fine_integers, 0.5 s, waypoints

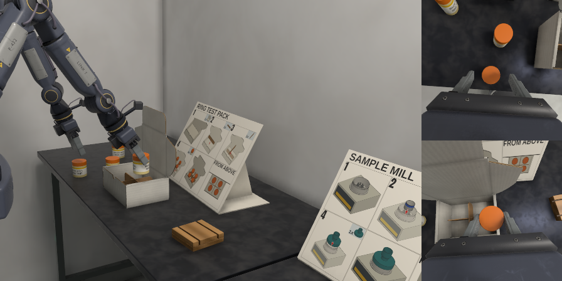R 547 -89 151, 54 -1 -84, -2 -100 0, 51. L 458 260 104, 34 -1 -94, 0 -100 1, 80. Base. Camera -20 -1374 587, 52 81 -26, 84 -54 2
54738,-8864,15107,30069,-333,8887,5053,45800,26035,10361,30861,-23,5427,7959,0,0,0

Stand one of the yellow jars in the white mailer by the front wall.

53046,-4598,13688,30114,-67,8884,4456,45822,26056,10339,30876,-9,5415,7959,4,16,0
